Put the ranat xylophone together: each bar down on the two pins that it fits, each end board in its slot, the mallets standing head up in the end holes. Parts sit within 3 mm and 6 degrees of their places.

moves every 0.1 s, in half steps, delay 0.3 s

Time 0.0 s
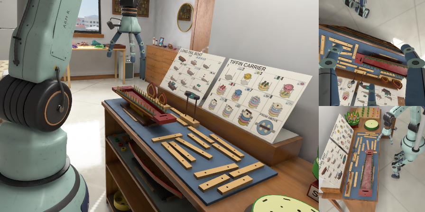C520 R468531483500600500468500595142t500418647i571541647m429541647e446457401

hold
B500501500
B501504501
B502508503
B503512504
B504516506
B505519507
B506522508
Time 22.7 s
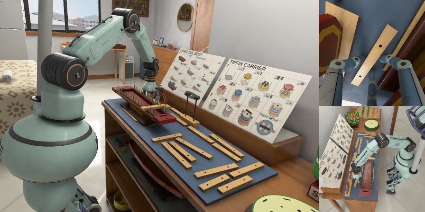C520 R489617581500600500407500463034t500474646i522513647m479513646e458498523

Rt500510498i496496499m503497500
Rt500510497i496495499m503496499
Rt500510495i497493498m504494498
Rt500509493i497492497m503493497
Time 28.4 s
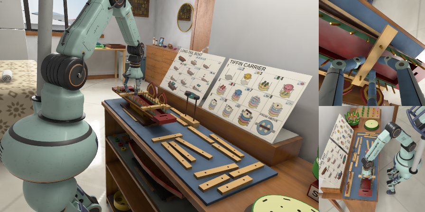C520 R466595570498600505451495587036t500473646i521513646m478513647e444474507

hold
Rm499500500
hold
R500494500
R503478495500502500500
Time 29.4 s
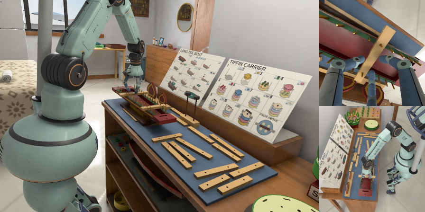C520 R467590567498600505454495588041t500472647i524515647m475514647e444470502

R560498415497530501500
R560500412497530501500
R558502414497532501500
R560504412497532501500
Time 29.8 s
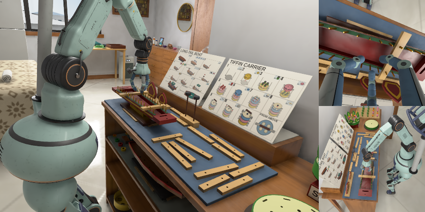C520 R480586550498600504475495597041t500472647i524515647m475514647e447465491

R560504415497530498500
R561504413496530499500
R560504415497532501500
R560504412498532499500
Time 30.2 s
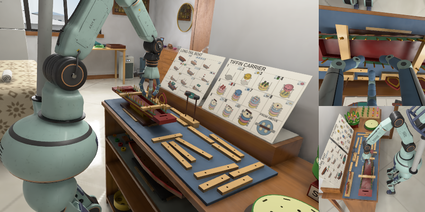C520 R491586533498600504495496600041t500472647i524515647m475514647e449464485

R560504412497532498500
R558504414496530499500
R561506413497530501500
R561506413498530499500
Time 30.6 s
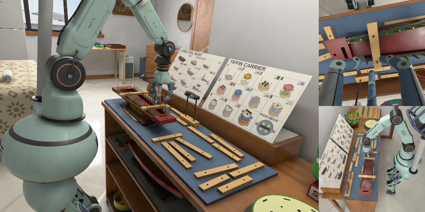C520 R506587512499600503522497598041t500472647i524515647m475514647e455463477

R558504414497532498500
R557506416496532499500
R560514415496530499500
R560522415498530499500
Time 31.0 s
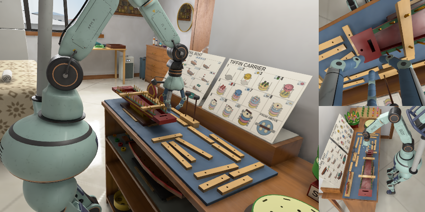C520 R520588493499600502544498590041t500472647i524515647m475514647e462466472

R555534419498530499500
R551546426497526498500
R542564442497520498500
R532578456498516499500
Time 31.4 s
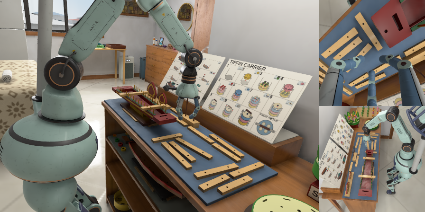C520 R533592474499600501564500577041t500472647i524515647m475514647e472471465

R517572475499510497500
R507558490
R500530500
hold
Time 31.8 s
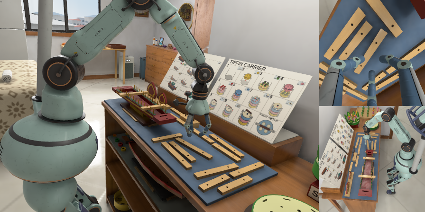C520 R541606462499600500575501567041t500472647i524515647m475514647e483481462

hold
hold
hold
R499510502t500496500i503501500m497502500
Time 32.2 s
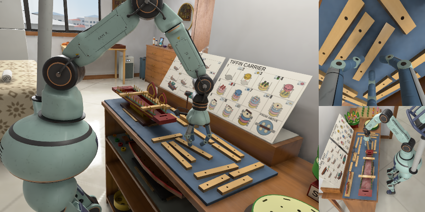C520 R541612461501600500575500566041t500472647i524515647m475514647e485483462

R499520502
R500524500t500497500m498501500
R500518500
R498510499
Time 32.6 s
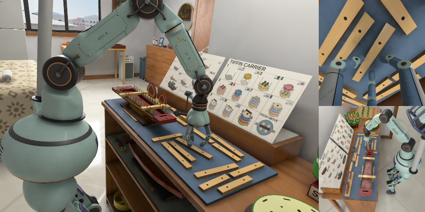C520 R541614462500600500575500566045t500469647i526515647m473515647e486484462

R498504499
hold
hold
Rt500509500i493496500m508496500
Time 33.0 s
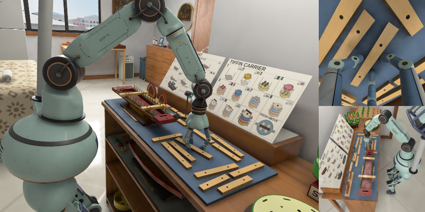C520 R541617461501600500575500566047t500468647i527516647m473516647e487486462

hold
hold
Ri496498500m503498500
Rt500505499i495497499m502497499
Rt500506498i494495499m502496499
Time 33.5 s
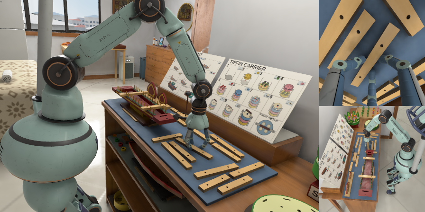C520 R541617461501600500575500566034t500475647i522513647m479513647e487486462

Rt500508497i495494498m503495498
Rt500509497i496494498m503495498
Rt500510496i498493498m503494498
Rt500511496i499493498
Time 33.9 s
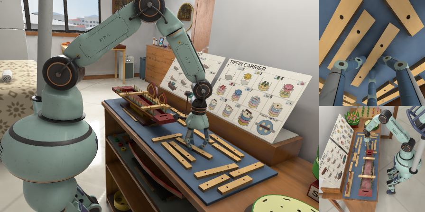C520 R541617461501600500575500566030t500476647i518512647m480512647e487486462

hold
hold
R499470502500498500500
R496436507
R489414517500494500500
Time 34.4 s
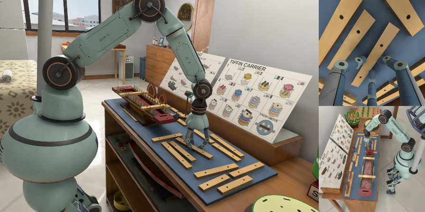C520 R541617461501600500575500566030t500476647i519512647m480512647e487486462

R481406528499490502500
R471410546499486502500
R461422561502482501500
R452440571502478501500
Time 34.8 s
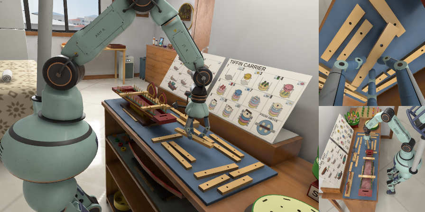C520 R539602464501600500573499569030t500476647i519512647m481512647e480479463

R446456579499474502500
R444474586499472502500
R442484589502472501500
R439490589502472501500
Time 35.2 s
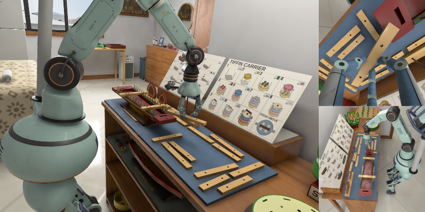C520 R528586480501600500560500580030t500476647i519512647m481512647e464466468

R439494589502470501500
R438496591501470503500
R440496592502470501500
R441498590502472501500
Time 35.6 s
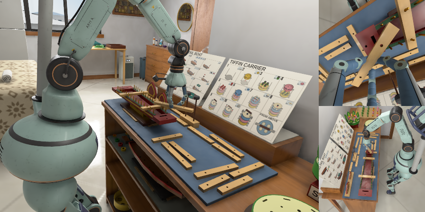C520 R515583499501600500541500591030t500476647i519512647m481512647e455463474

R439496589502472501500
R438496591502470501500
R440496592502470501500
R441496590502472501500
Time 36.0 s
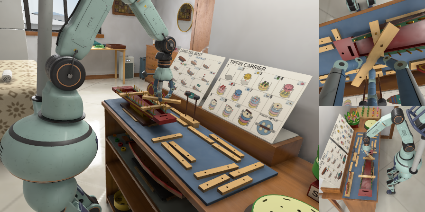C520 R502582519501600499519500598030t500476647i519512647m481512647e450462480

R439496589502472501500
R439496589502472501500
R441496590502472501500
R439498589499470502500
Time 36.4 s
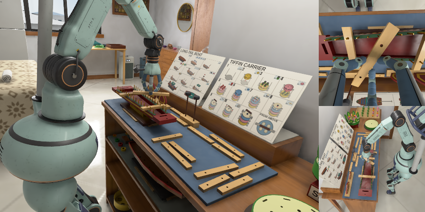C520 R488581539501600500497500600030t500476647i519512647m481512647e446463487

R439498589502470501500
R439498589502472501500
R438500591502470501500
R439504589502470501500
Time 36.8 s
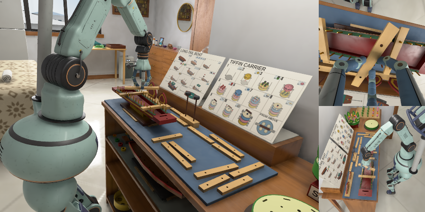C520 R475581558501600499475501597030t500476647i519512647m481512647e443466496

R443508584502474501500
R458516561502482501500
R474522538502488501500
R490516518502494501500
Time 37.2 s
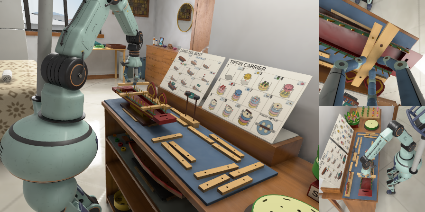C520 R461581578500600499455501589030t500476647i519512647m481512647e440472508

R499510504
R501506498
R501504498
R500502500
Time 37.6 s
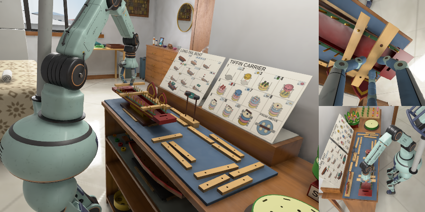C520 R458585583500600500450500587030t500476647i519512647m481512647e439476512

R500502500
hold
hold
hold
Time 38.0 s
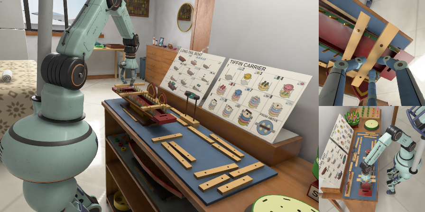C520 R458586583500600500450500587030t500476647i519512647m481512647e439476513

R500506500498500499500
R500512500498500496500
R500516500
R498516499
R498518499
R500522500
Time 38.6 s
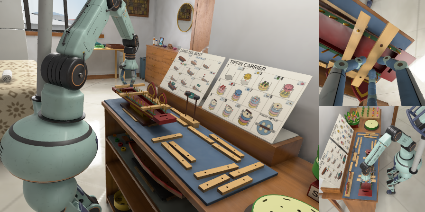C520 R458587583501600499450501587030t500476647i519512647m481512647e439477514

R500526500
R500526500
R500514500
R500504500
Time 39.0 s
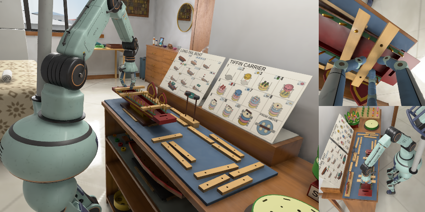C520 R458592583501600499450501587030t500476647i519512647m481512647e440479516

hold
hold
Rt500501500i501500500m500499500
Rt500501500i500500501m501500500
R499500502t500498500i502501500m498501500
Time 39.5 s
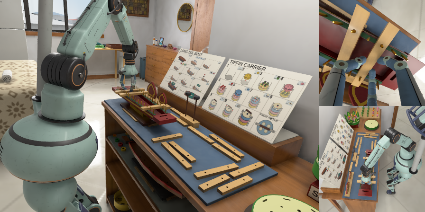C520 R458595583501600499450501587030t500476647i519512647m481512647e440480517

Rt500496500i504502500m496502500
Rt500495499i506502499m494502500
hold
Rt500499499m498500500
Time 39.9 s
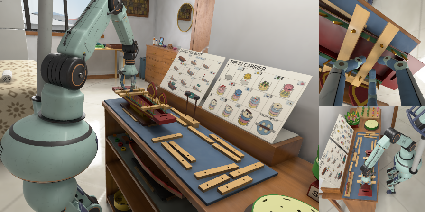C520 R458595583501600499450501587033t500474648i519513647m480513647e440480517

hold
hold
hold
hold
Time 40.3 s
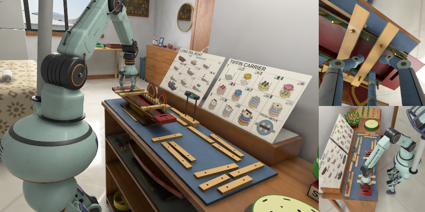C520 R458595583501600499450501587042t500471646i525515646m475514647e440480517

R499496502
R501484498
R507464490
R519454469500502500500
R534454439
R548464419
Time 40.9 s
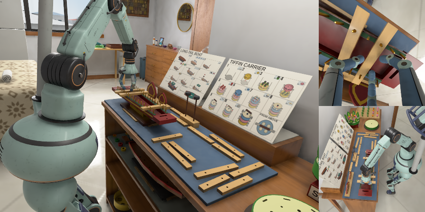C520 R458592583502600499450501587042t500471646i525515646m475514647e440479516

R553480411
R555494409499502502500
R556500407
R556502407498502499500
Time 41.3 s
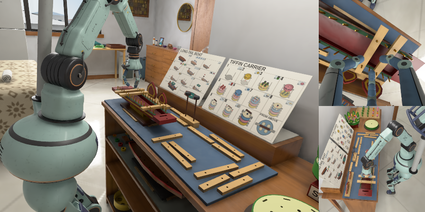C520 R468583566501600500451501587042t500471646i525515646m475514647e442469502

R555504404
R553506408
R556508407498502499500
R556506407
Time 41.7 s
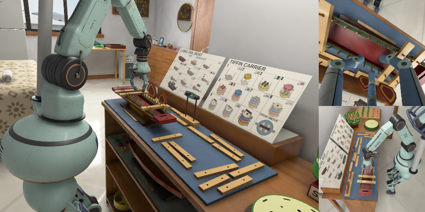C520 R479584548501600500452500588042t500471646i525515646m475514647e444465493

R556506407
R555506409498502499500
R557506406
R556506407
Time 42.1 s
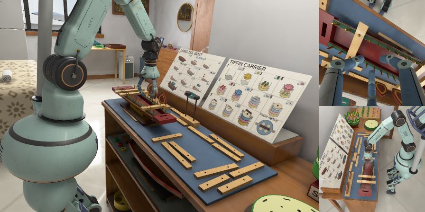C520 R492585525501600500453500588042t500471646i525515646m475514647e448462482

R553506408499502502500
R554508406
R555506409498502499500
R557506406
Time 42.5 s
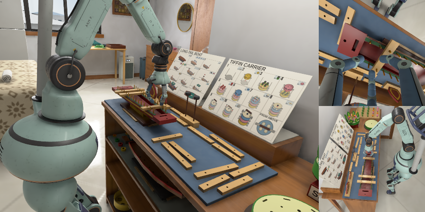C520 R505587504500600500454500589042t500471646i525515646m475514647e452461475

R557506406
R556508407498502499500
R556508407
R556506407
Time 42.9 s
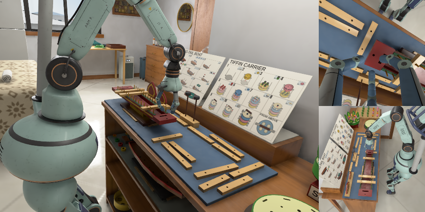C520 R517588484500600500455500589042t500471646i525515646m475514647e458463469

R556506407498502499500
R556506407
R556508407
R555510409
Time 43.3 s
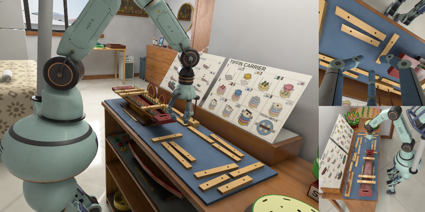C520 R529589464500600501456500590042t500471646i525515646m475514647e466467462

R556514407498502499500
R555522409
R552532412498502499500
R547548421
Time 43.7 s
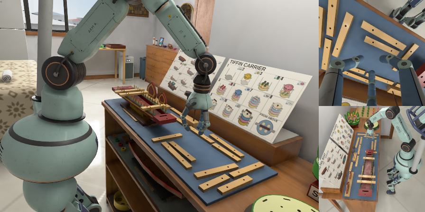C520 R541592443500600501457500590042t500471646i525515646m475514647e475473453

R540568433
R527574453
R515564478
R503542495
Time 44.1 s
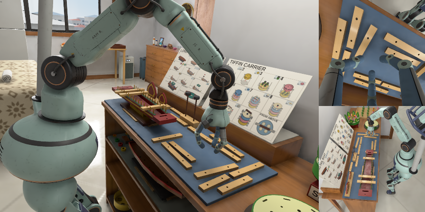C520 R552602426500600500458500591042t500471646i525515646m475514647e486485444

R500520500
hold
hold
hold
